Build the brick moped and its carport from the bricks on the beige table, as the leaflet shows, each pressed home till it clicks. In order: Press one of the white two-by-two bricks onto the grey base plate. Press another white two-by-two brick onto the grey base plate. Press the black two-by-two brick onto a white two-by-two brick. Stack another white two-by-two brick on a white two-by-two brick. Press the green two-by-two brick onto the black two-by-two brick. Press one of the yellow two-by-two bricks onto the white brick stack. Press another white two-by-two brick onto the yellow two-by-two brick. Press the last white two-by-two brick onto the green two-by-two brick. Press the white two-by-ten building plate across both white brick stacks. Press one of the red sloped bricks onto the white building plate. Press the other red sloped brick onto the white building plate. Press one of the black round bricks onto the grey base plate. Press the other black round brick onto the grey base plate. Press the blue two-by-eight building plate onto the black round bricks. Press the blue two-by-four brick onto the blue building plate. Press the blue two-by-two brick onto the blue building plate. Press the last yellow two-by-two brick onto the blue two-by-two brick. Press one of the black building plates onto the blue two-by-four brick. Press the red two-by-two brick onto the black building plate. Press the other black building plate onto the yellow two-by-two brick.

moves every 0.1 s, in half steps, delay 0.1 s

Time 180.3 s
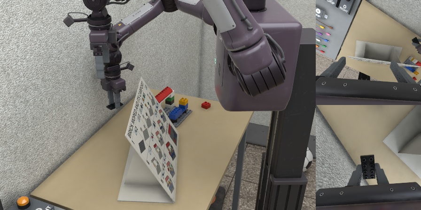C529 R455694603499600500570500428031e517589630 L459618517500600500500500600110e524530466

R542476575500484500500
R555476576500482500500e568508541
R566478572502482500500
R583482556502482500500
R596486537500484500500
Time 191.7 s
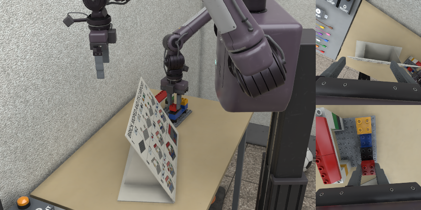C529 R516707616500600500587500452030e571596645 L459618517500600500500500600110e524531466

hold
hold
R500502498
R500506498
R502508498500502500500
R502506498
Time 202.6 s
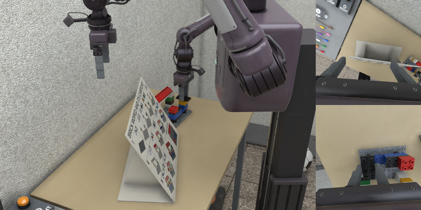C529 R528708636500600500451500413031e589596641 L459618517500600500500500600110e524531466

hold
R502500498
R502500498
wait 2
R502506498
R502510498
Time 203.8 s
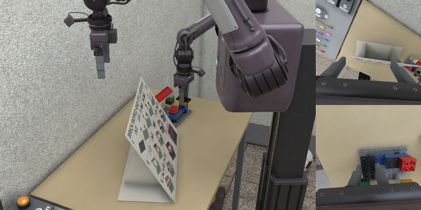C529 R528709636500600501451501413031e587596641 L460618516500600500500500600110e523531466

R502508500498500500500
R502500500498500500518
R502498498
R504498497
hold
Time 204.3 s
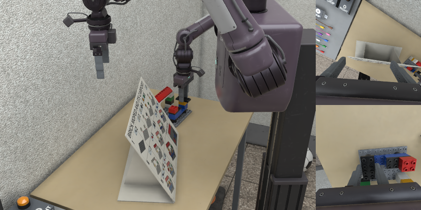C529 R527709637500600500451500413037e588596641 L459618517500600500500500600110e524531466

hold
hold
R502496498
R502484498e507504496
R503470495e517504494
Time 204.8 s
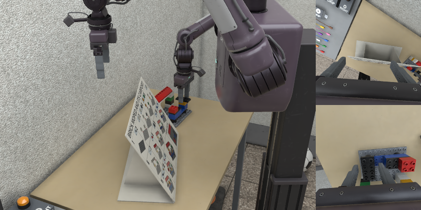C529 R528708636500600500451500413049e589596641 L459618517500600500500500600110e524531466

R507456486e525500491
R514446477
R519434465
R524428458
R526424456e527462484 Le495502505
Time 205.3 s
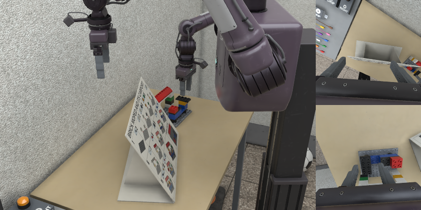C529 R531694631500600500451500413049e599594636 L459618517500600500500500600110e524531466

R524426456e518442486
R522436459e511440485
R519446463e511448485
R517464472e508462488
R512480481e505478493
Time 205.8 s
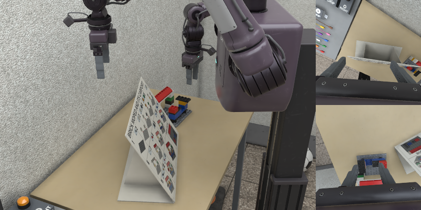C529 R536676620500600500451500413049e604580631 L459618517500600500500500600110e523531466

R506492491e500490498
hold
hold
hold
hold
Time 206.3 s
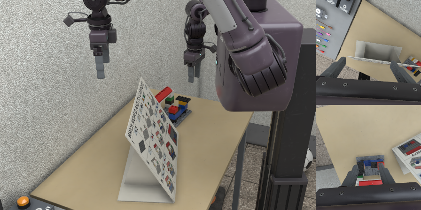C529 R537675619500600500451500413049e605579631 L459618517500600500500500600110e523531466

R503498495
hold
hold
hold
hold
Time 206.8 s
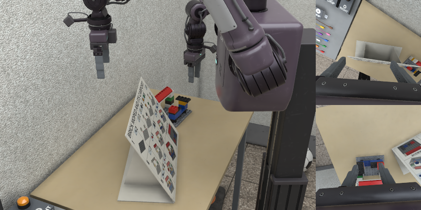C529 R537675619500600500451500413049e605579631 L459618517500600500500500600110e523531466

hold
hold
hold
hold
hold
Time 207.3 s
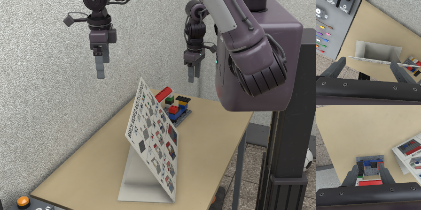C529 R537675619500600500451500413049e605579631 L459618517500600500500500600110e523531466

done
